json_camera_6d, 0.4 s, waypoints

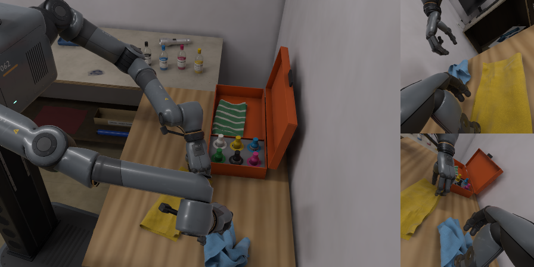R 28 263 1033, -4 73 68, 60 -53 60, 51, tips 17 13 124, 27 80 125, 6 80 125, -13 40 67. L -16 153 1259, -1 77 63, -32 -60 73, 54, tips 17 -12 123, 27 -82 125, 6 -82 125, -13 -40 66. Base. Camera 1027, 4 -74 -67
{"right": {"position": [0.028, 0.263, 1.033], "rotation": [-0.796, -0.434, 0.421, 0.603, -0.525, 0.600], "gripper": 0.051, "thumb": [0.017, 0.013, 0.124], "index": [0.027, 0.080, 0.125], "middle": [0.006, 0.080, 0.125], "ring": [-0.013, 0.040, 0.067]}, "left": {"position": [-0.016, 0.153, 1.259], "rotation": [-0.948, 0.198, -0.251, -0.320, -0.602, 0.732], "gripper": 0.054, "thumb": [0.017, -0.012, 0.123], "index": [0.027, -0.082, 0.125], "middle": [0.006, -0.082, 0.125], "ring": [-0.013, -0.040, 0.066]}, "base": [0.000, 0.000, 0.000]}

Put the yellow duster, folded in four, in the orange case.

{"right": {"position": [0.028, 0.263, 1.032], "rotation": [-0.795, -0.435, 0.422, 0.605, -0.524, 0.600], "gripper": 0.051, "thumb": [0.017, 0.013, 0.124], "index": [0.026, 0.080, 0.125], "middle": [0.006, 0.081, 0.124], "ring": [-0.013, 0.041, 0.066]}, "left": {"position": [-0.048, 0.181, 1.247], "rotation": [-0.990, -0.120, 0.075, 0.135, -0.639, 0.758], "gripper": 0.053, "thumb": [0.017, -0.011, 0.123], "index": [0.026, -0.082, 0.125], "middle": [0.006, -0.082, 0.125], "ring": [-0.013, -0.039, 0.067]}, "base": [0.000, 0.000, 0.000]}
